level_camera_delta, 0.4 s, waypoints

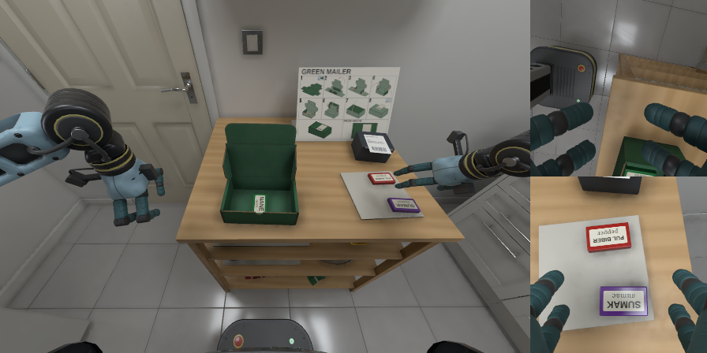R 437 378 336, 2 87 49, 100 0 -6, 98, tips 19 -57 131, 19 57 131, -19 57 131, -19 -57 131. L -259 350 230, 0 100 0, -18 0 98, 38, tips 19 27 111, 19 -27 112, -19 -27 111, -19 27 112. Base. Head 0 47. Camera 501, 0 73 68, 100 0 0

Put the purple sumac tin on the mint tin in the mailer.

R505591503500501500499t500500501i500500500m500500500r500500500 L500500500500500500499t500501500i500500500m500499500r500500500 B500500500 E501500
